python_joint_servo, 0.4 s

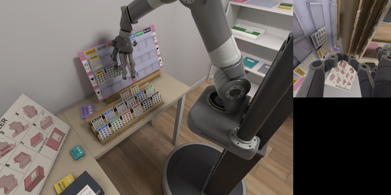R joints -31 25 -40 101 24 70 143, 627 90 1036, 15 35 -92, -98 19 -8, 0, tips 0 -12 176, 30 106 171, 0 8 178, -30 105 171. Torso joints 730. Base. Camera 8 639 1558, 44 -58 -68, -81 -59 -3
arm.servo_j([-0.537, 0.432, -0.691, 1.770, 0.425, 1.230, 2.487])
arm.gripper.move(0.000)
arm.move_thumb(0.000, -0.012, 0.176)
arm.move_index(0.030, 0.106, 0.171)
arm.move_middle(0.000, 0.008, 0.178)
arm.move_ring(-0.030, 0.105, 0.171)
torso.move(0.730)
base.move(0.000, 0.000, 0.000)

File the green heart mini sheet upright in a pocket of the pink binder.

arm.servo_j([-0.365, 0.430, -0.710, 1.732, 0.361, 1.349, 2.294])
arm.move_thumb(0.000, -0.008, 0.174)
arm.move_index(0.030, 0.105, 0.171)
arm.move_middle(0.000, 0.001, 0.176)
base.move(0.000, 0.000, -0.001)
